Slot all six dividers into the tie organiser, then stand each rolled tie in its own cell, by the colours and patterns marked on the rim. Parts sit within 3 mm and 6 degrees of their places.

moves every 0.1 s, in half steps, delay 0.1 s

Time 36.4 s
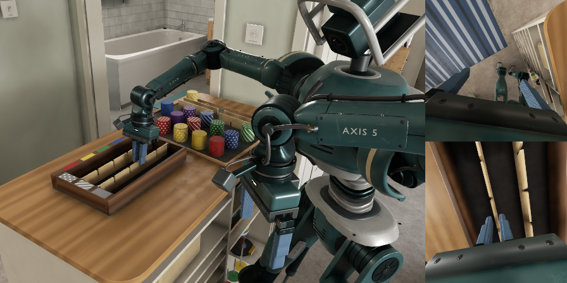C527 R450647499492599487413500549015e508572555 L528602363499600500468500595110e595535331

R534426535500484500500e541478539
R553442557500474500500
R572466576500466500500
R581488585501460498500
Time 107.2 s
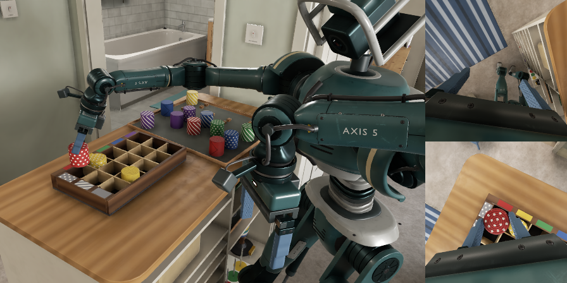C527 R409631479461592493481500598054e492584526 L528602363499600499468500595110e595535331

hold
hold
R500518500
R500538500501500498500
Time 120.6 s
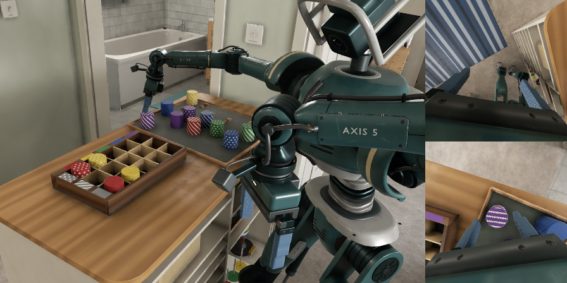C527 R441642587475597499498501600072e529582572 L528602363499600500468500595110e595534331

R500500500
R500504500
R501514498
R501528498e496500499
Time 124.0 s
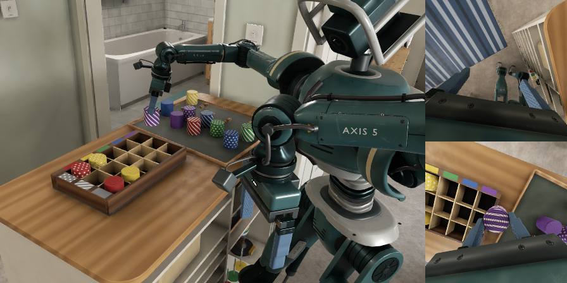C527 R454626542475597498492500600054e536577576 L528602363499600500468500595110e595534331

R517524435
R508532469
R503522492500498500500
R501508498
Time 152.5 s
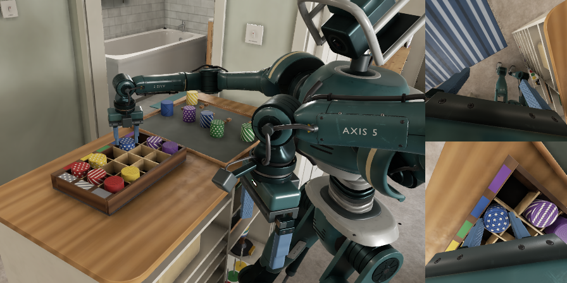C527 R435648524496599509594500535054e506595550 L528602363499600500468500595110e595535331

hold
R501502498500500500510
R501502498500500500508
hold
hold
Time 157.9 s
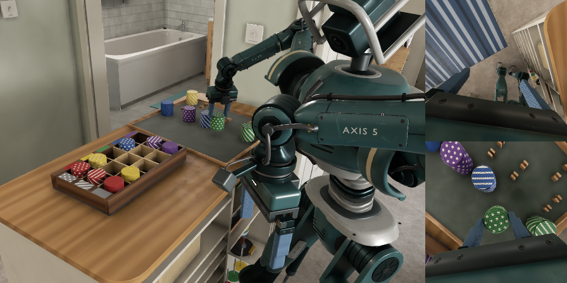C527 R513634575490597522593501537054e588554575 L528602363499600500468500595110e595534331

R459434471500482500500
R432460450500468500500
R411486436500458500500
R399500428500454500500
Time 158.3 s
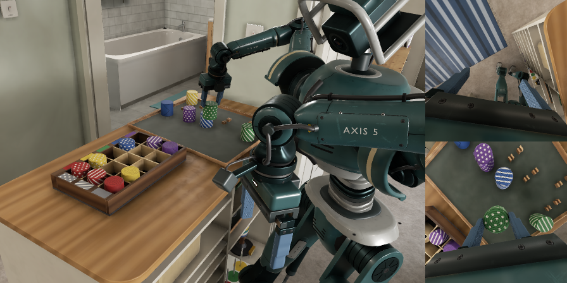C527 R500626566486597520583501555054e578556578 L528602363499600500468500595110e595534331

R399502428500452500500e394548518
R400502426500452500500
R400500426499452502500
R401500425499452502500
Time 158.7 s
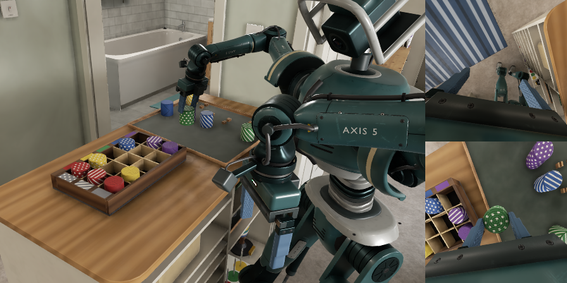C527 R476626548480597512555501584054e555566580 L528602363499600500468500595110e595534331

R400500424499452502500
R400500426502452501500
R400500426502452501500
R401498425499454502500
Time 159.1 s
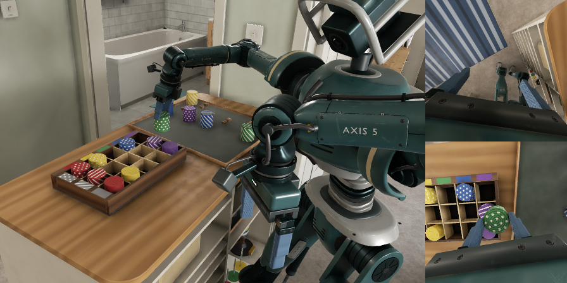C527 R455626531476597505522501598054e532580574 L528602363499600499468500595110e595534331

R402498423499454502500e407542441
R403500426499452502500
R403500426501452503500
R413506432502458501500
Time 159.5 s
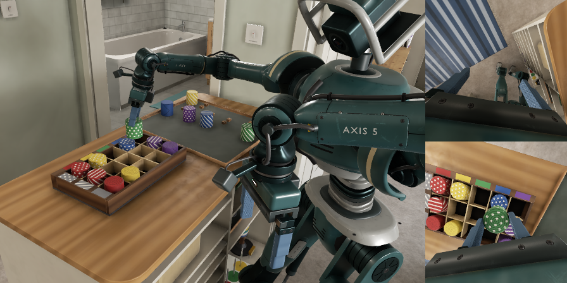C527 R435626515476597496487501599054e513588559 L528602363499600499468500595110e595534331

R427510444502464501500
R453522466499476502500
R478530486499490502500
R494522498
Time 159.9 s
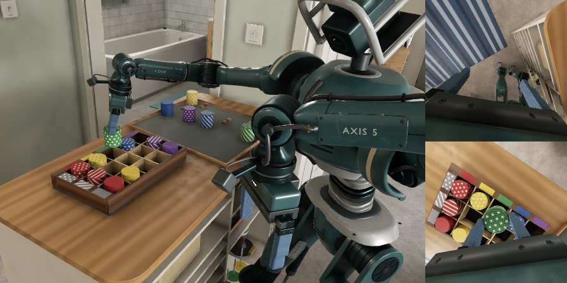C527 R426631508476597493473501596054e504590549 L528602363499600500468500595110e595534331

hold
hold
hold
R500518500
R499538502
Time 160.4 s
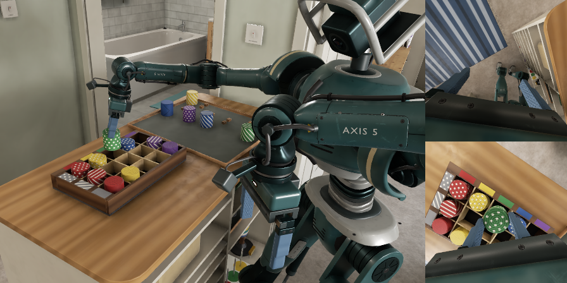C527 R426631508476597493473501596054e505591549 L528602363499600500468500595110e595534331

R501552503
R500552500
R500550500
R500544500
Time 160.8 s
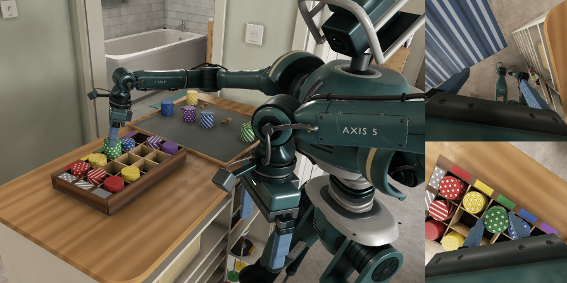C527 R426642508476597493473501596054e505595549 L528602363499600500468500595110e595534331

R502532501
R500518500
R502508501
hold
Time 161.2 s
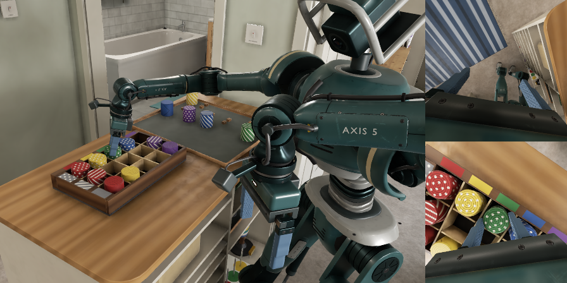C527 R426648508476597493473501596054e506596549 L528602363499600500468500595110e595534331

R500502500
hold
R500502500501500498510
R500502500500500500508
hold
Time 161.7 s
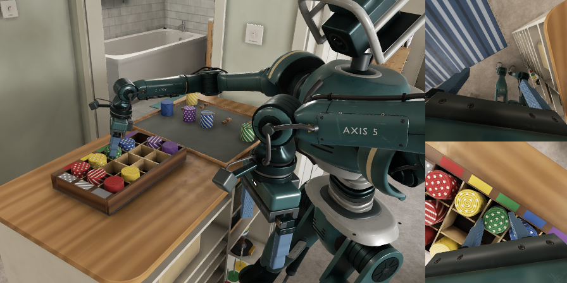C527 R426648508476597493473501596062e506596548 L528602363499600500468500595110e595534331

R500500500500500500500
hold
hold
R500478500
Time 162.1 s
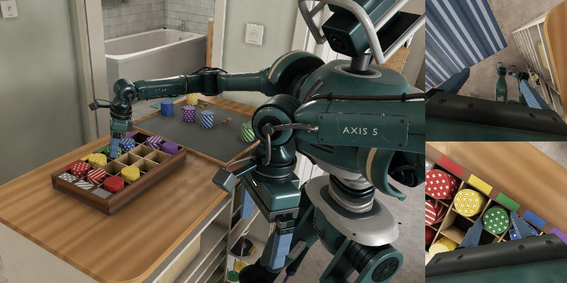C527 R426648508476597493473501596062e506597548 L528602363499600500468500595110e595534331

R499452502
R502428504
R509418508500500500510
R526418527
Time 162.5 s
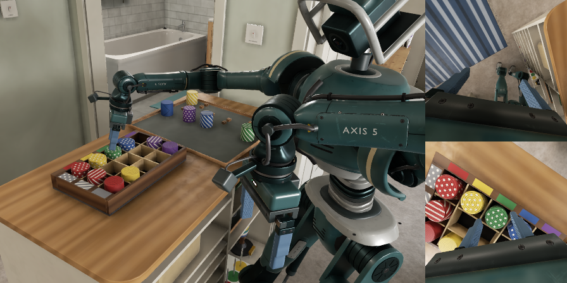C527 R426637509476597493473500596062e506592550 L528602363499600500468500595110e595534331

R543432550
R562458573
R576482589
R582496593
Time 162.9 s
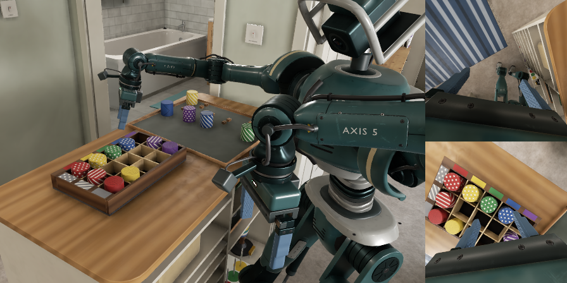C527 R437625521476597493473500596072e518586564 L528602363499600500468500595110e595534331

R584500594
R584500594
R583500596
R582500593
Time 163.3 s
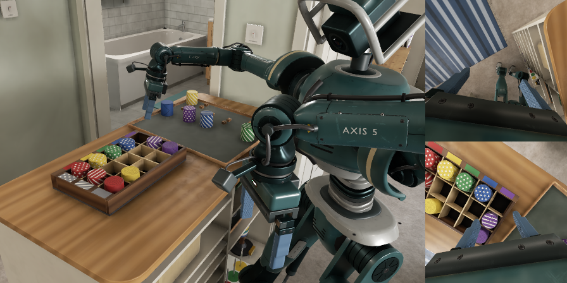C527 R456625544476597493473501596072e540575577 L528602363499600500468500595110e595534331

R584500594e603440523
R584500594
R583500596
R581500595
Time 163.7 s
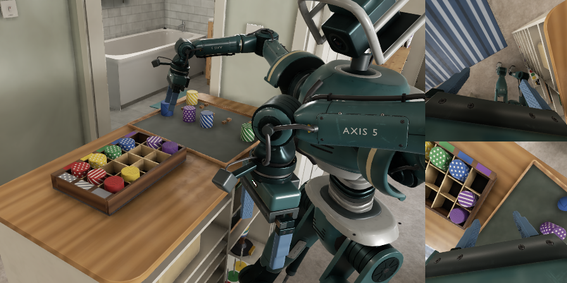C527 R472625562476597493473501596072e562562580 L528602363499600500468500595110e595534331

R581500595
R582500593e576484491
R582502593e569496491
R575516586
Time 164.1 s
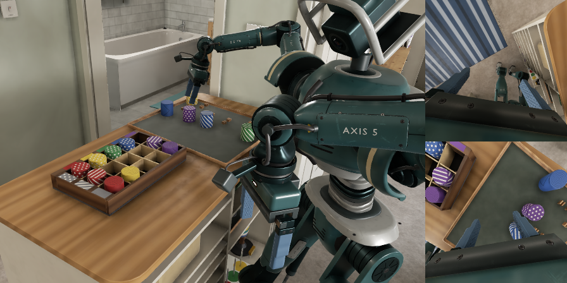C527 R490625583475597493473501596072e579558578 L528602363499600500468500595110e595534331

R566532575
R545550552
R524562528
R508560510
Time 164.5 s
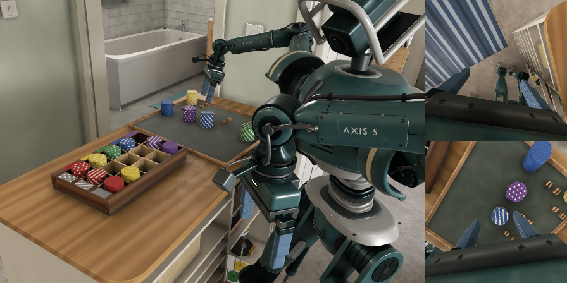C527 R502635597476597493473501596072e584560578 L528602363499600500468500595110e595534331

R502548504
R500526500
hold
hold
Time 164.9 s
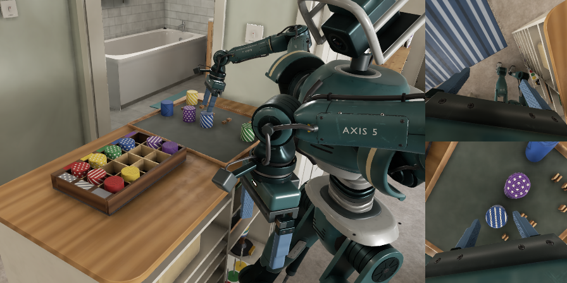C527 R502642597476597493473500596072e582561579 L528602363499600500468500595110e595534331

hold
R500514500
R501528498
R501532498
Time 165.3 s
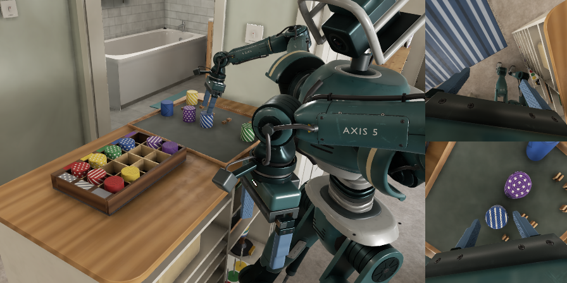C527 R502645597476597493473500596072e582561579 L528602363499600500468500595110e595534331

R500528500
R500518500
hold
hold
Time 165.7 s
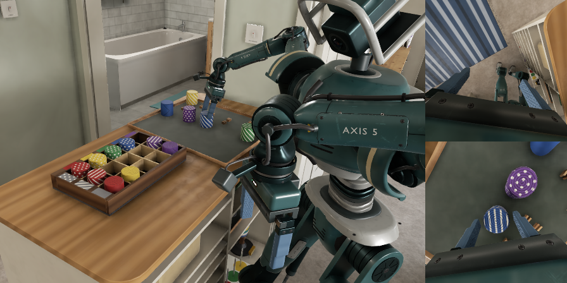C527 R502649597476597493473500596072e580562579 L528602363499600500468500595110e595534331

R500500500500500500477
hold
hold
hold
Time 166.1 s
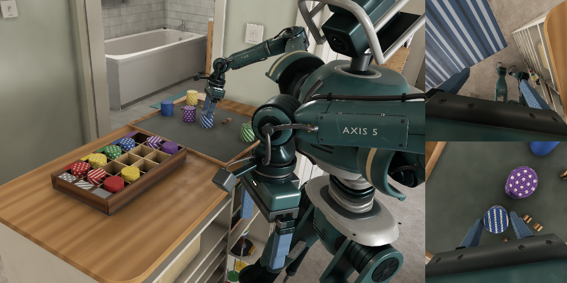C527 R502649597476597493473500596054e580562579 L528602363499600500468500595110e595534331

hold
hold
R500500500500500500494
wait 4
R500478500e511500498
R500454500
R500432500
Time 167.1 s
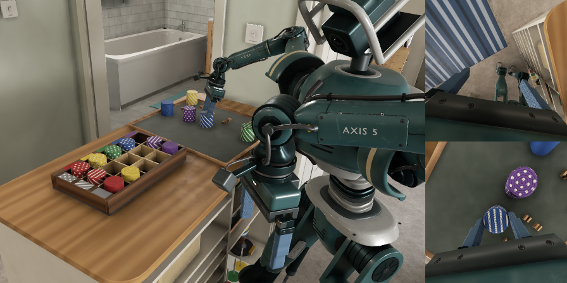C527 R502646597476597493473500596054e582562579 L528602363499600500468500595110e595534331

R498422496
R486422478
R473434458e497488498
R453460430
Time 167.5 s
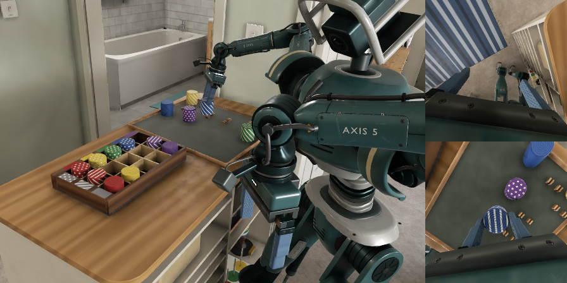C527 R499628593476597493473500596054e584558577 L528602363499600500468500595110e595534331

R438486409
R432500397
R432502397
R432500400e433520511
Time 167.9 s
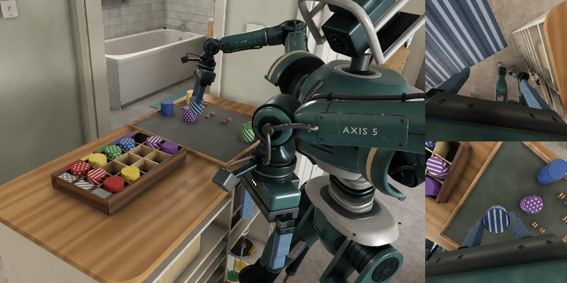C527 R488626575476597493473500596054e573557579 L528602363499600500468500595110e595534331

R432500397e424532509
R433500398e417536505
R432500400e411546501
R432500400
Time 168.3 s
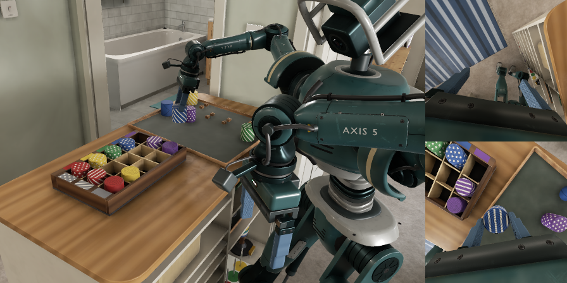C527 R472626550476597493473501596054e555565580 L528602363499600500468500595110e595534331

R432500397
R435500399
R433500398
R436504405
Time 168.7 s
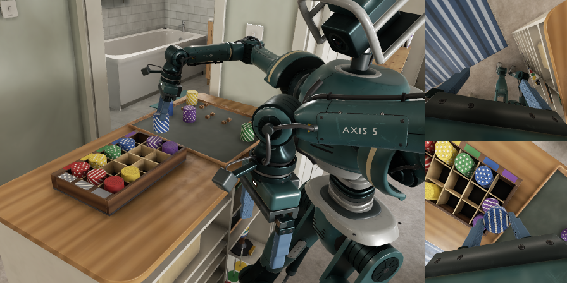C527 R459626530476597493473501596054e533579574 L528602363499600499468500595110e595534331

R443510416
R463522447
R485530476
R497522493
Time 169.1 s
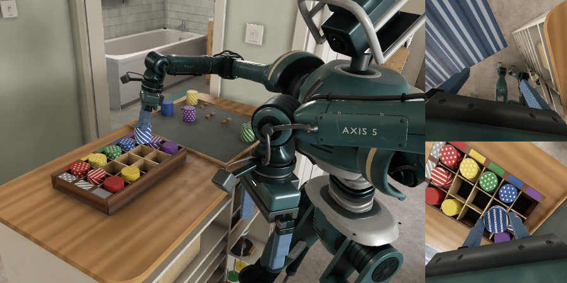C527 R449630515476597493473501596054e521587566 L528602363499600500468500595110e595534331

hold
hold
R500500500500498500500
hold
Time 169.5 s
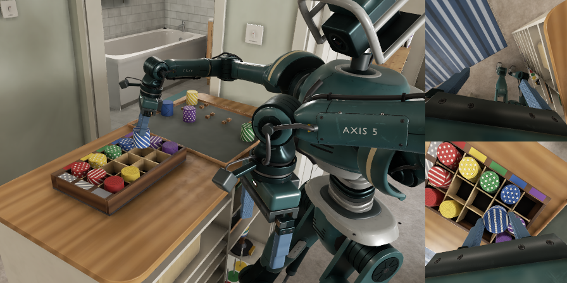C527 R449631515476597493473501596054e521588566 L528602363499600500468500595110e595534331

hold
R500518500
R500536500
R502550501
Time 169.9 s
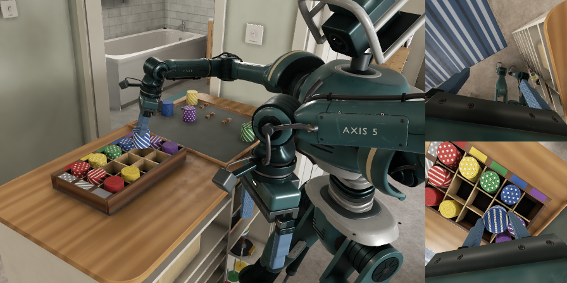C527 R449635515476597493472501596054e521588566 L528602363499600500468500595110e595534331

R502554501
R500550500
R500542500
R500530500
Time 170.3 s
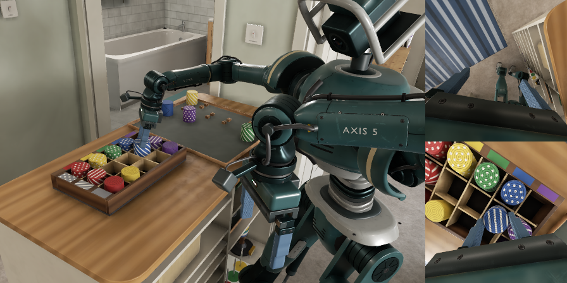C527 R449645515476597492473501596054e522591566 L528602363499600500468500595110e595534331

R500522500
hold
hold
hold
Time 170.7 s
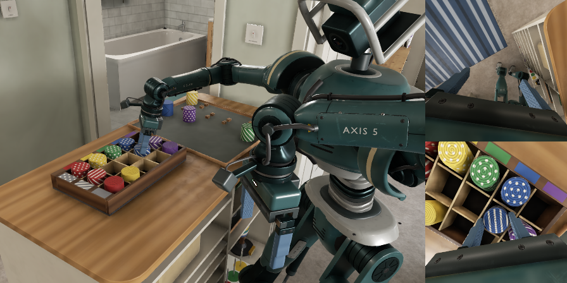C527 R449648515476597492473501596054e522591566 L528602363499600500468500595110e595534331

R500502500500500500510
R501502498500500500508
hold
R500500500
